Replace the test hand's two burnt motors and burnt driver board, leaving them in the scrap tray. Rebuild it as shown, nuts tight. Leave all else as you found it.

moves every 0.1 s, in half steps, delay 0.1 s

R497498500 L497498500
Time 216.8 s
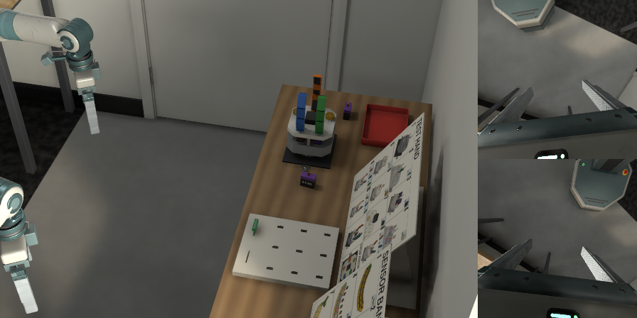C543 R385812484500600500472500596128e339759414 L396824637500600500472500596128e317768667

R497494500 L497496500
R497486500e503488503 L497488500e505492497
R499474502e505476504 L497474500e504480498
R499462502e505462504 L497460500e504464498
R497450500e505452504 L497450500e504454498
R497438500e502444504 L499440502e504446495
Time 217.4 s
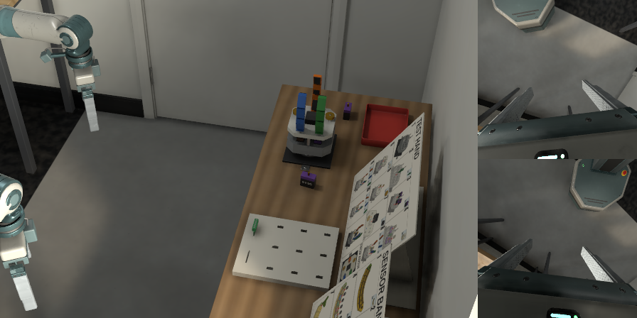C543 R385808484500600500473500596128e339754414 L396819637500600500472500596128e317763667

R497432500e503440505 L499432502e505444494
R496432502e503440505 L497432500e505442494
R497436503e503442505 L497436500e504444495
R499444502e505446504 L497444500e504448498
R499442502e505444504 L499444502e505448497
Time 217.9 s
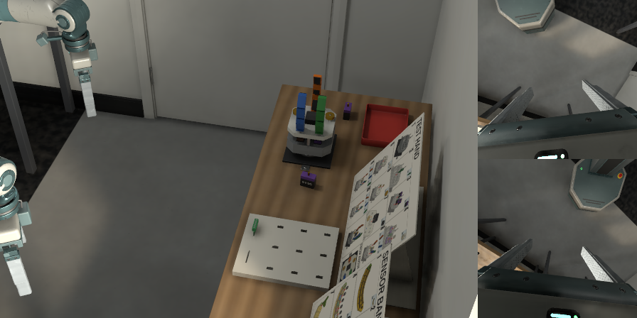C543 R385794484500600500473500596128e339741414 L396806637500600500472500596128e317751667

R497442500e503444503 L499442502e504448498
R497440500e503442503 L497440500e504446495
R497444500e503444503 L497444500e504448498
R497442500e505444504 L497442500e503446497
R497442500e505444504 L497444500e504448498
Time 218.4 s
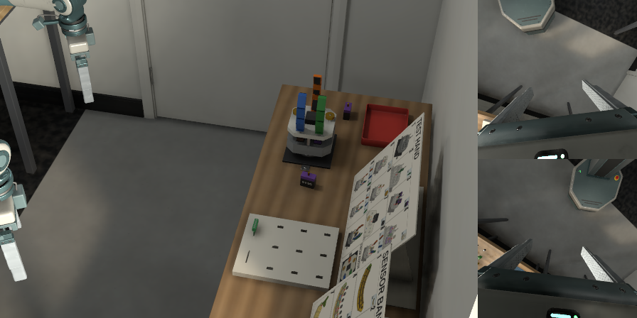C543 R385783484500600500473500596128e339730414 L396794637500600500472500596128e317739667

R497444500e505444504 L497444500e504446498
R497442500e503442503 L497444500e504446498
R496442502e505442504 L496442502e504444498
R496438502e503440505 L496438502e504444495
R497442503e505444504 L497442500e504448495
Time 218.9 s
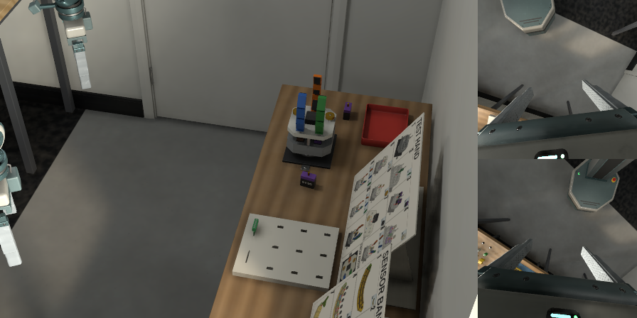C543 R385771484500600500473500596128e339718414 L396782637500600500472500596128e317727667

R499446502e505446504 L497446500e505450497
R499454502e506450502 L497454500e506454500
R497464500e504458501 L499464502e504462501
R497476500e504472501 L499478502e504476498
R497488500
